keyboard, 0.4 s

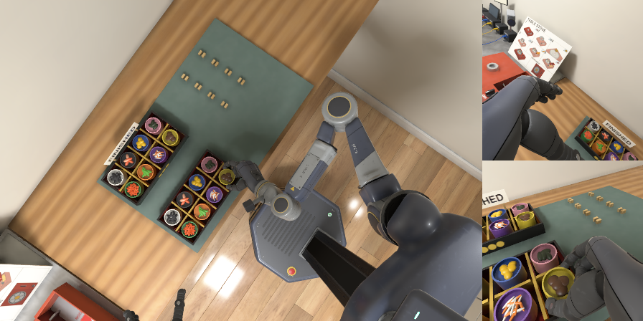R -32 997 -2, -64 76 -12, -19 -1 98, 31, tips 16 15 124, 15 77 125, 7 45 63, -10 43 56, -22 42 51. L -169 648 -267, -29 60 75, 92 -4 39, 96, tips 15 12 123, 21 -106 124, 4 -106 125, -13 -107 122, -28 -104 102. Camera 1060, 1 100 5, 100 -1 0

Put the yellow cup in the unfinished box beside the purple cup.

R> f3 z2 thumb -1 -15 1 index -1 13 1
